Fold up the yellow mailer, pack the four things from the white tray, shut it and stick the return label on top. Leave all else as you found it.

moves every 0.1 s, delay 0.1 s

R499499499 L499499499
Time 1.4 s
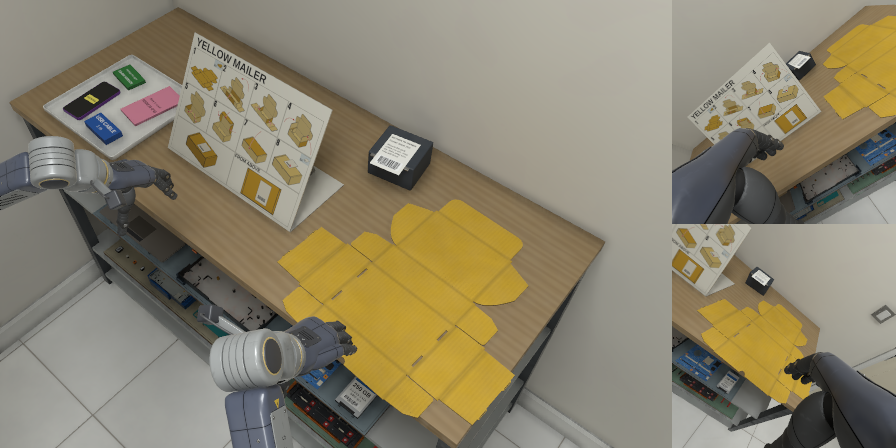C551 R486723359500600500563500578096t515488623i521606624m504606625r487607622l472604602e491710272 L408729440500600500437500422096t515512623i521394624m504394625r487393622l472396602e323715430

B502497500
B508491499
B517482499
B526473498
B532465497
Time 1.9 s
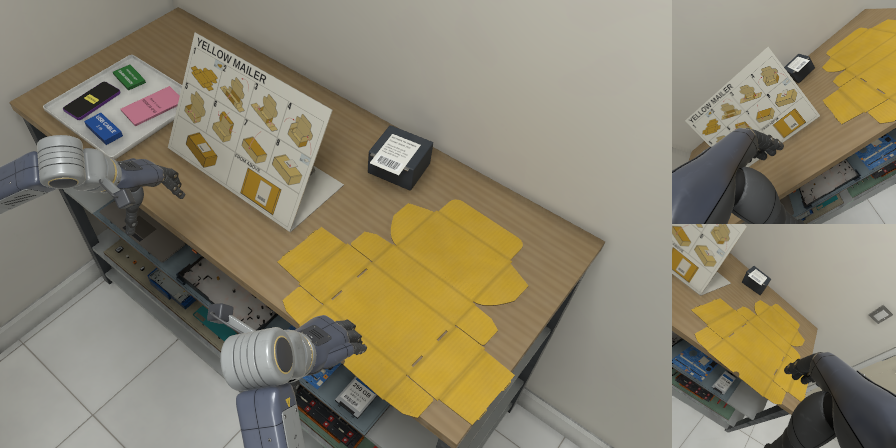C551 R492722359501600500563500578096t515488623i521606624m504606625r487607622l472604602e496710273 L414729440500600500437500422096t515512623i521394624m504394625r487393622l472396602e329715431

B537459497
B541455497
R498499498 B543453497
B543453496
B542454496
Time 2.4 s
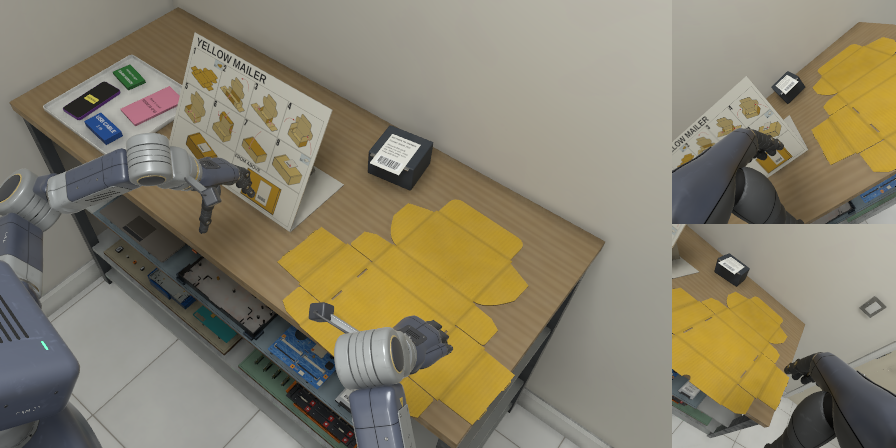C551 R526723359500600500564500577096t515488623i521606624m504606625r487607622l472604602e526710273 L449729442500600500436500423096t515512623i521394624m504394625r487393622l472396602e360715433

B540458497
B535463497
B528469498
B521477498
B513486499
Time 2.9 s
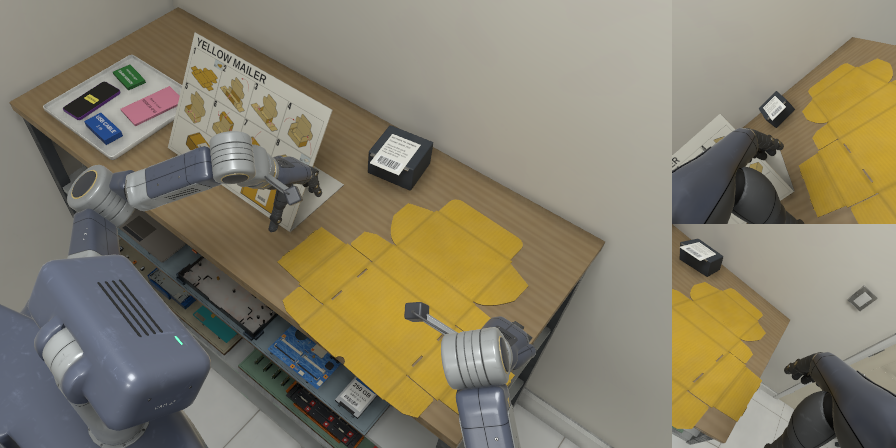C551 R555723359499600500565500576096t515488623i521606624m504606625r487607622l472604602e555710273 L479729443499600500435499424096t515512623i521394624m504394625r487393622l472396602e391715435

hold
hold
hold
hold
hold
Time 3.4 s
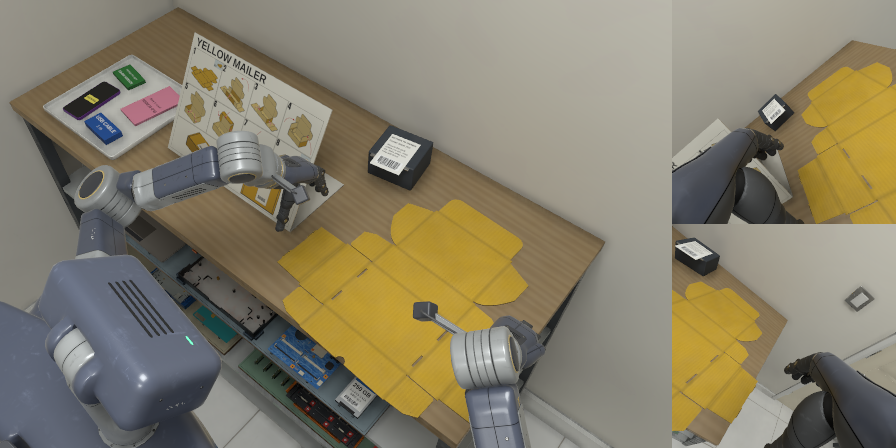C551 R556722359500600500565500576096t515488623i521606624m504606625r487607622l472604602e559710273 L481729443500600500435500424096t515512623i521394624m504394625r487393622l472396602e396715435

hold
hold
hold
hold
R499502499 L499502499
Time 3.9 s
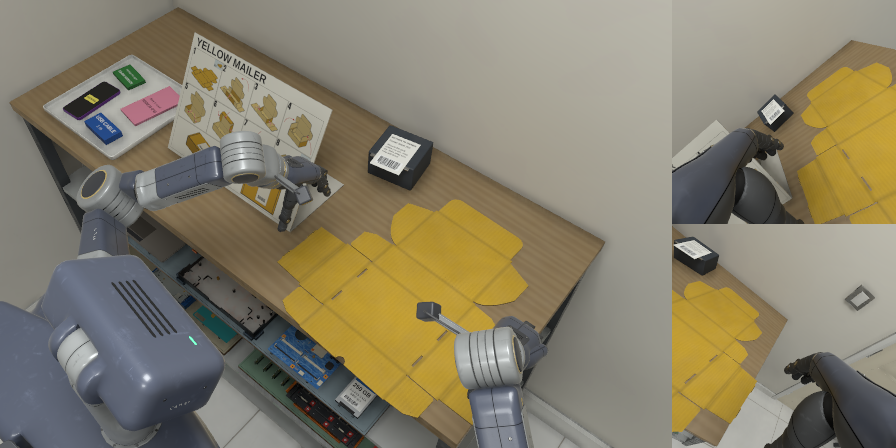C551 R557723359500600500565500576096t515488623i521606624m504606625r487607622l472604602e559710273 L482729443500600500435500424096t515512623i521394624m504394625r487393622l472396602e396715435

R500508500e500509501 L500508499e501509500
R500514500e500514501 L500514500e501514500
R499513499e500514501 L499513500e501514500
R499505499 L499506500
Re500501501 Le501501500
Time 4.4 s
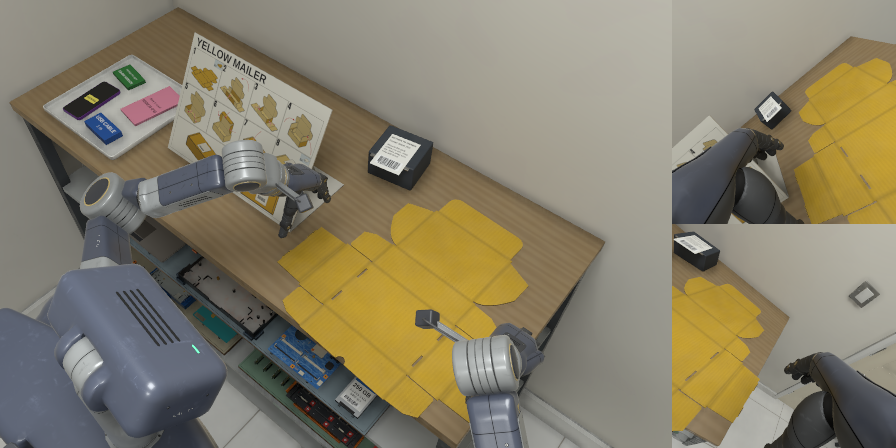C551 R557728359500600500565500576096t515488623i521606624m504606625r487607622l472604602e559715273 L482734443500600500435500424096t515512623i521394624m504394625r487393622l472396602e396720435

hold
R499500499
hold
R500501500t500503501i500497501m500497500r500497500l500498501 Lt500497501i500503501m500503500r500503500l500502501
R502504506t500511501i500489501m500488500r500488500l500491504 L501503504t500489501i500511501m500512500r500512500l500509504
R506508513499501501500t500512501i500489501m500488500r500488500 L505508509499501501500t500488501i500511501m500512500r500512500l500508504
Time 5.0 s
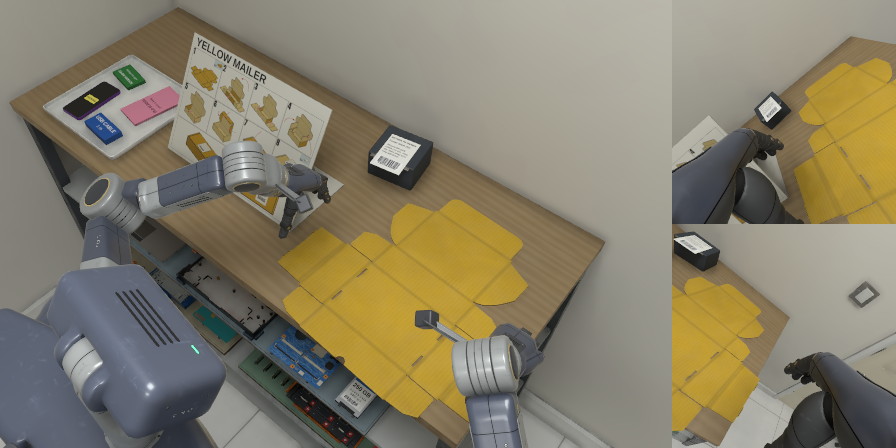C551 R557728359500600500565500576096t515488623i521605624m504606625r487606622l472604603e559715273 L482734443500600500435500424096t515511623i521395624m504394625r488394622l472396603e396720435

R510512519498501502500t500512500i500489500m500488500r500489500 L508512515498501502500t500488500i500511500m500512500r500512500
R512515523498501502500t500511500i500489500m500488500r500488500l501492503 L510514518498501502500t500489500i500511500m500512500r500512500l501508503
R513517525498502501500t500512500i500489500m500488500r500488500l501485503 L511515519498502502500t500488500i500511500m500512500r500512500l501515503
R513517525498502501500t500513500i500489500m500488500r500488500l500481502 L511515519498502501500t500487500i500511500m500512500r500512500l500518502
R512516525499501501500t500511500i500489500m500488500r500488500e503502521 L510515520498501501500t500489500i500511500m500512500r500512500l500513500
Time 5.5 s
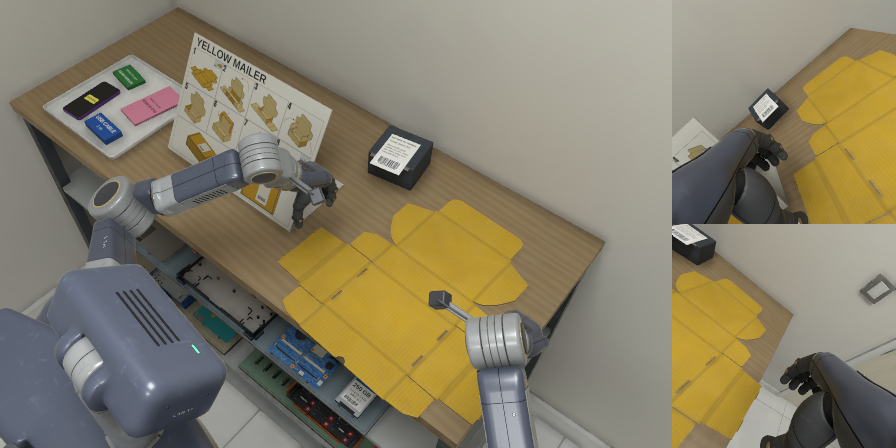C551 R563735370497600496566505575062t515508625i521585626m504585625r488585622l473588609e561717282 L486741451496600496434495425062t515492625i521415626m504415625r488415622l473412609e400723436

R512516525499501501500t500509500i500494500m500495500r500495500l500495500e501501521 L511515520499501502500t500491500i500506500m500505500r500505500l500504500e512502501
R513517524499502501500t500502500i500494500m500495500r500495500l500499500 L511516519499502502500t500498500i500506500m500505500r500505500l500502500e509502500
R512519524499502502500t500503500 L510517517499502501500t500497500e511502500
R511523521498501502500t500505499i500495499m500497499 L508522515498501501500t500495499i500505499r500502500
R510524518499501501500t500502500i500499500m500499500 L508523513t500498500i500501500
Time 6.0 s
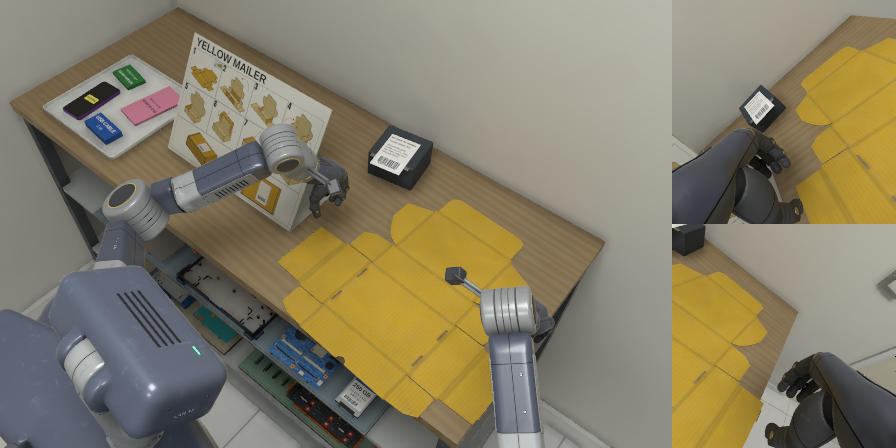C551 R570745384493600493568510573039t515519625i521573626m504573625r488574622l472575609e562718294 L492750462493599493432490428039t515481625i521427626m504427625r488427622l472424609e405725436

R507527514500501500500 L506524510500501500500
R505530510500501500500 L504525506
R503531506e498514506 L502526504500500500500
R502532503e498514501 L501527502
R502532501e498514500 L501527501500500500500
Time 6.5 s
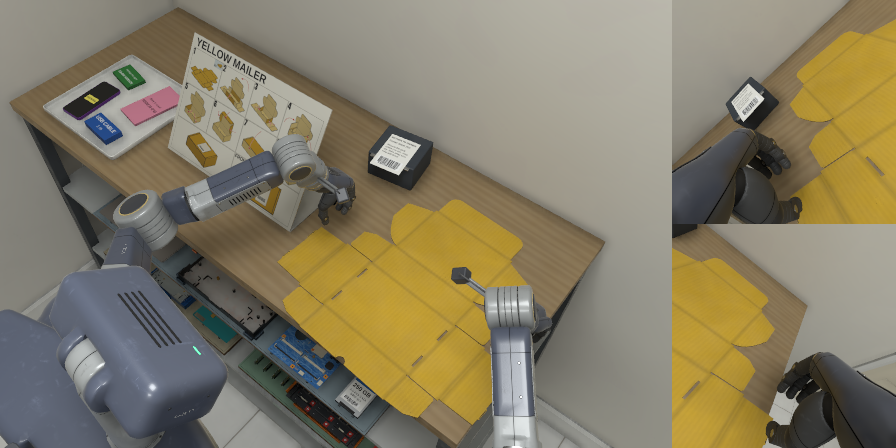C551 R574761391491599491569512571036t515521624i521572626m504572625r488573622l472575609e561725300 L496764467492599491431488429036t515479625i521428626m504428625r488427622l472425609e408732435

R501532501500500500500 L500526500
R500527500 L500522500
R499522500 L500517500
R500512499 L500509500
hold
